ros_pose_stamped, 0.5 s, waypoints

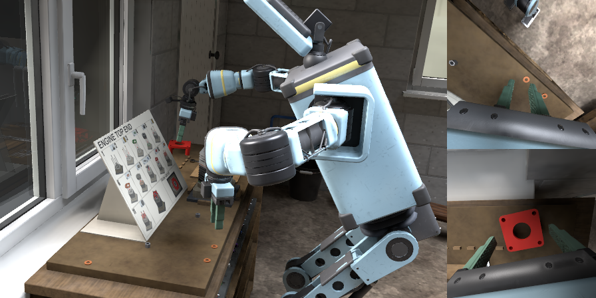R 654 -464 98, 18 4 -98, 21 -98 0, 108. L 337 294 92, -1 -1 -100, -48 87 -1, 30. Base. Camera 128 1473 665, 16 -94 -29, -98 -19 7
right_pose: {position: {x: 0.6538, y: -0.4638, z: 0.0984}, orientation: {x: -0.991, y: -0.104, z: -0.090, w: 0.009}}
right_gripper: {position: 0.1083}
left_pose: {position: {x: 0.3369, y: 0.2941, z: 0.0925}, orientation: {x: 0.250, y: -0.968, z: 0.005, w: 0.007}}
left_gripper: {position: 0.0305}
base: {forward: 0.0000, left: 0.0000, turn_left: 0.000}

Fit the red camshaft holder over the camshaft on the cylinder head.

right_pose: {position: {x: 0.6538, y: -0.4641, z: 0.0979}, orientation: {x: -0.991, y: -0.104, z: -0.089, w: 0.010}}
left_pose: {position: {x: 0.3347, y: 0.3109, z: 0.0785}, orientation: {x: 0.261, y: -0.965, z: 0.001, w: 0.005}}
base: {forward: 0.0001, left: 0.0000, turn_left: 0.000}
